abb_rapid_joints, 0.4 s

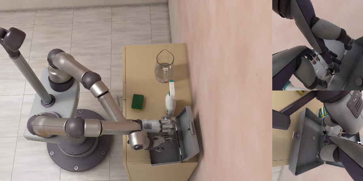R joints -5 43 83 -26 23 -55, 686 -261 86, 34 -43 -83, 48 85 -24, 63, tips 16 77 120, 33 158 106, 5 155 125, -21 147 119. L joints -41 74 54 66 -61 -90, 708 -123 129, 69 38 -62, -71 20 -67, 68, tips 17 -6 137, 26 -90 138, 6 -90 138, -15 -90 133. Camera 678 -690 1735, -9 43 -90, 99 13 -4
T_ROB_R: MoveAbsJ [-4.5,42.8,82.7,-25.9,22.8,-54.9], vmax, fine, tool0;
T_ROB_R: g_MoveTo 63.0;
T_ROB_R: Set_thumb [16.2,76.9,119.9];
T_ROB_R: Set_index [33.4,158.2,105.9];
T_ROB_R: Set_middle [5.5,154.6,124.9];
T_ROB_R: Set_ring [-20.8,147.3,118.6];
T_ROB_L: MoveAbsJ [-41.1,73.7,54.3,65.8,-60.7,-89.9], vmax, fine, tool0;
T_ROB_L: g_MoveTo 68.0;
T_ROB_L: Set_thumb [16.9,-5.7,137.1];
T_ROB_L: Set_index [26.0,-90.3,138.0];
T_ROB_L: Set_middle [5.5,-90.1,137.8];
T_ROB_L: Set_ring [-15.3,-89.8,133.2];

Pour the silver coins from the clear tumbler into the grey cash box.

T_ROB_R: MoveAbsJ [-0.1,45.2,75.0,7.3,26.6,-78.3], vmax, fine, tool0;
T_ROB_R: g_MoveTo 63.3;
T_ROB_R: Set_thumb [16.3,77.0,119.9];
T_ROB_R: Set_index [33.4,160.5,104.0];
T_ROB_R: Set_middle [5.5,154.8,125.2];
T_ROB_R: Set_ring [-20.3,147.4,118.6];
T_ROB_L: MoveAbsJ [-42.0,76.1,49.4,65.7,-59.9,-107.8], vmax, fine, tool0;
T_ROB_L: g_MoveTo 53.3;
T_ROB_L: Set_thumb [17.7,-27.8,136.0];
T_ROB_L: Set_index [27.0,-80.3,137.1];
T_ROB_L: Set_middle [5.5,-83.4,136.9];
T_ROB_L: Set_ring [-16.3,-86.9,133.2];
